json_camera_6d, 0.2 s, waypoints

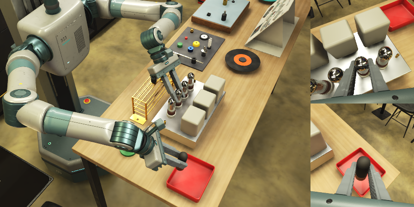R 87 190 1041, 67 39 63, 19 73 -65, 28. L 95 -26 1263, 42 86 30, -73 51 -46, 28. Base. Camera 1048, 0 -66 -75
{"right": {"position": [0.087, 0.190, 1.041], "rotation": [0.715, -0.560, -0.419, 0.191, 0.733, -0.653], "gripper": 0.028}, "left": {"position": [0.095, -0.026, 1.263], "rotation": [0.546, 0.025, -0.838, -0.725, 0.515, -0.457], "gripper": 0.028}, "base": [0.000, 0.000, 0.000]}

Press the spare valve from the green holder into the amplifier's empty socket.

{"right": {"position": [0.087, 0.189, 1.041], "rotation": [0.715, -0.560, -0.419, 0.191, 0.733, -0.653], "gripper": 0.000}, "left": {"position": [0.094, -0.017, 1.272], "rotation": [0.546, 0.025, -0.838, -0.725, 0.514, -0.458], "gripper": 0.019}, "base": [0.000, 0.000, -0.001]}
